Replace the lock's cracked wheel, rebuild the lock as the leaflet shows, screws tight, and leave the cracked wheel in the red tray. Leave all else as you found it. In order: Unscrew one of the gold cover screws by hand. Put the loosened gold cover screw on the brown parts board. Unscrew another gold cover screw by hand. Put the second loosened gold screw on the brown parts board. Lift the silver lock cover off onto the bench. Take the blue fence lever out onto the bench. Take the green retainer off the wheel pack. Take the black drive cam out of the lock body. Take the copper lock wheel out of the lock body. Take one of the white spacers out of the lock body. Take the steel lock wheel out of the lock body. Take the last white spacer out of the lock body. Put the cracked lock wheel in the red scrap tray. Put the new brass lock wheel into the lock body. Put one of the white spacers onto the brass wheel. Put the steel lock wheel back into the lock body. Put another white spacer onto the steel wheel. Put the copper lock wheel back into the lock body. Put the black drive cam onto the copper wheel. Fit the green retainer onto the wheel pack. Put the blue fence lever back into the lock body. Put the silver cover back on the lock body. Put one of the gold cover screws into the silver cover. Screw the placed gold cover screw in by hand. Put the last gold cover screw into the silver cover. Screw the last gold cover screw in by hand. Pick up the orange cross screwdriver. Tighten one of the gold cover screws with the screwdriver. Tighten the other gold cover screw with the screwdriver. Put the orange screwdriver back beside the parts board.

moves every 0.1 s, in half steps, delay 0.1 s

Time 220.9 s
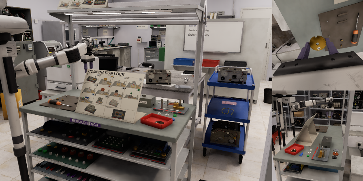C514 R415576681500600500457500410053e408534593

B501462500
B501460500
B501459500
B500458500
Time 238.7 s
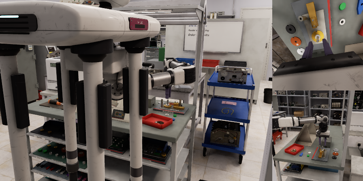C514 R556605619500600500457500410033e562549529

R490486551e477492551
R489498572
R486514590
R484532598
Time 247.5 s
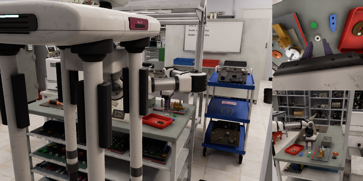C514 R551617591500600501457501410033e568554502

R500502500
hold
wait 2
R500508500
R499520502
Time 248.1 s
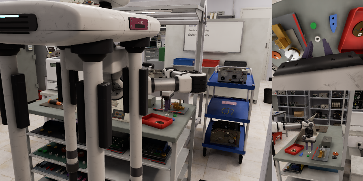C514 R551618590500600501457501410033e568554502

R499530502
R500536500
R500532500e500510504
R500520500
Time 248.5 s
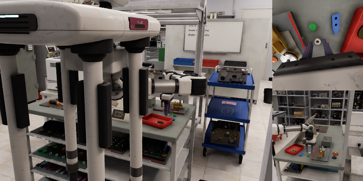C514 R551625591500600500457500410033e568558503

R500510500
R500506500498500499467
R500502500
hold
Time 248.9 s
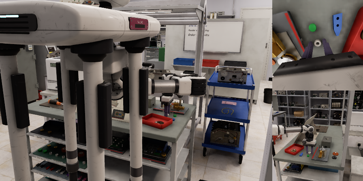C514 R551627591500600500457500410033e568558503

hold
hold
hold
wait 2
R500486500
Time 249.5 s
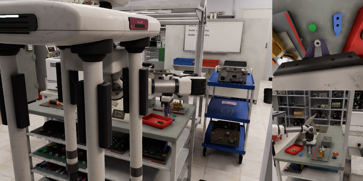C514 R551627591500600500457500410021e568558503

R500466500
R500442500
R501424503e499462497
R502418514e497454507
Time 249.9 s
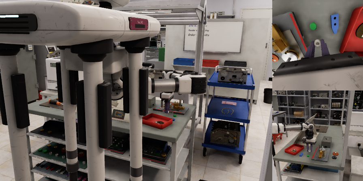C514 R551619591501600500457500410021e568555503

R504420530e494458528
R509436559e491470555
R515458584500502500500e486482579
R516480595e481494590
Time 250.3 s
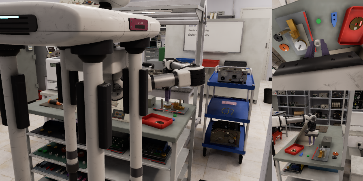C514 R552603598500600500457500410021e567547509

R515496592e478500582
R513516569
R507528543
R504536520
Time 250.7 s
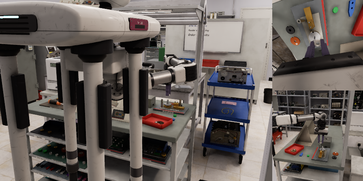C514 R555601616500600499456499410021e562547527

R502532505
R500520500
hold
hold
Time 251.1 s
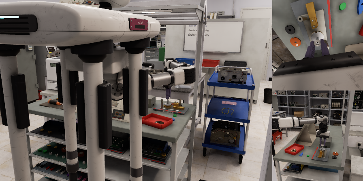C514 R556607619500600500456500410021e562550529

hold
R500502500
R499506502
R497510501
R497512501
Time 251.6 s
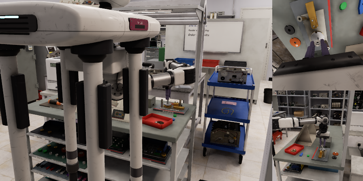C514 R556608619500600500456500410021e562551529

R500510500
hold
R500500500
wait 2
R500512500
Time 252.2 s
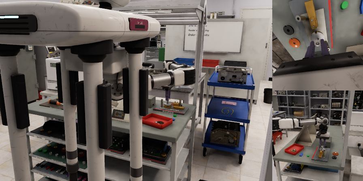C514 R556610619500600500456500410021e562552530

R500524500e501506498
R500528500
R500524500
R500518500
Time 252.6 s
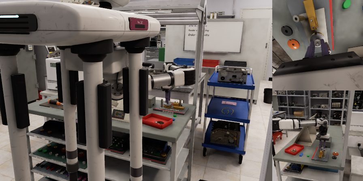C514 R556614619500600500456500410021e562553530

R500508500500498500512
hold
hold
hold
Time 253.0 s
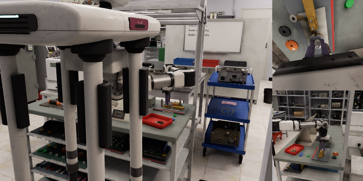C514 R556616619500600500457500410021e562555530

hold
hold
hold
hold
R500476500
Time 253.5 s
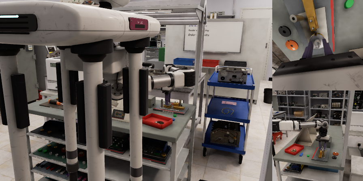C514 R556616619500600500457500410033e562555530

R500450500
R500440500e497468501
R501446503500502500532e496468498
R505468513
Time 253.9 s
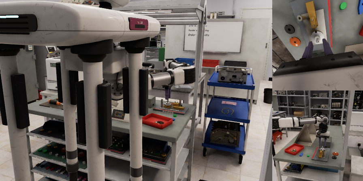C514 R556606619500600500457500410033e562550529

R510490531
R521498560
R530502584
R534512594e445512598
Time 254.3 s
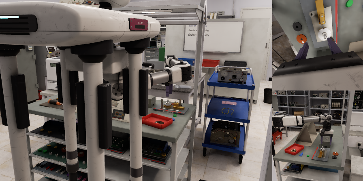C514 R559603628500600500456500410065e559549537

R533526592e434514597
R526548569e442526579
R516566542e461536548
R508558521e480532524
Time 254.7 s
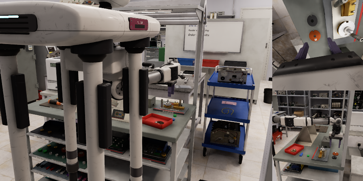C514 R565611645499600499456499410065e546553557

R503536508e495518502
R502516501
hold
hold
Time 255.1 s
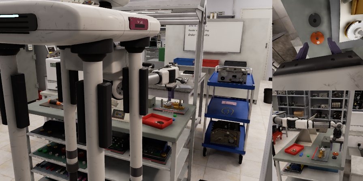C514 R566618647500600500456500410065e543557560

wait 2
R502508501
R502518501
R499530502
R499536502
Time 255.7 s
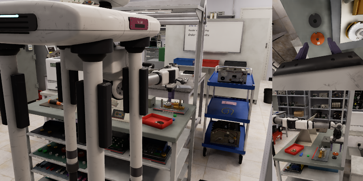C514 R566620647500600500456500410065e543558560

R502530501500498500500
R502520501
R500510500
R498504499500500500460
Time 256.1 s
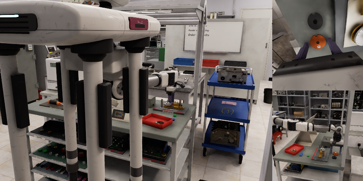C514 R567626647500600500457500410065e542562561

R500502500500500500460
R500502500500500500460
R500500500500500500460
R500500500500500500490
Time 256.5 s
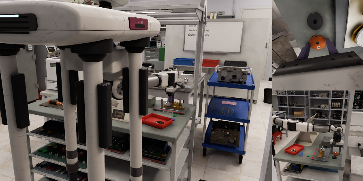C514 R566627647500600500457500410053e542562561

R500500500500500500490
R500500500500500500490
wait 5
R500484500
R500466500
R500442500
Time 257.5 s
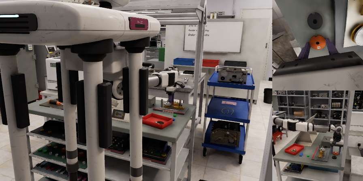C514 R566625647500600500457500410053e543562561

R499424497
R495414487e515450481
R490420469e531448461
R479438440e553462427
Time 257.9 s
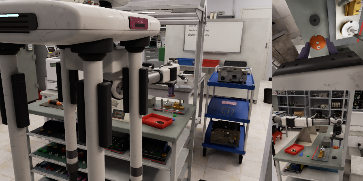C514 R566608645500600500457500410053e544554559

R469460413e565474404
R468480402e561482398
R466496406499502502500e549492406
R473514429e533506432
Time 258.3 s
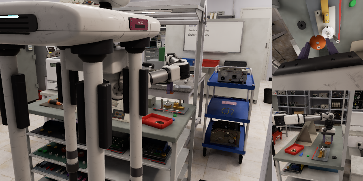C514 R559600627501600501457501410053e557547540

R484528458e518514460
R493536481e509518480
R496534494e503516497
R498520499e502510496
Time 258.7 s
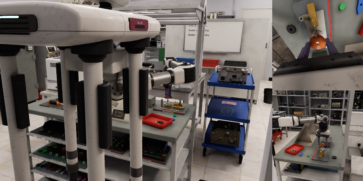C514 R556606619500600500456500410053e562549529

Re500502500
hold
hold
hold
R500504500
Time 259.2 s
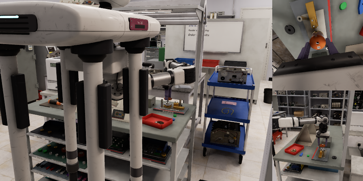C514 R556608619500600500456500410053e562550529

R503508499
R503510499
R500510500
hold
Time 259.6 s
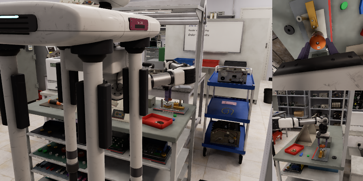C514 R556609619500600500456500410053e562551529

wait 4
R503498499
hold
hold
R503508499
R503516499
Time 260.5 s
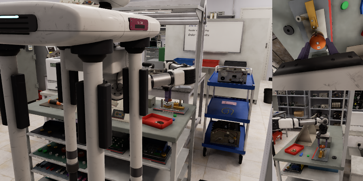C514 R556610619500600500456500410053e562551529

R503520499
R501518498
R503512499
R503506499500500500512
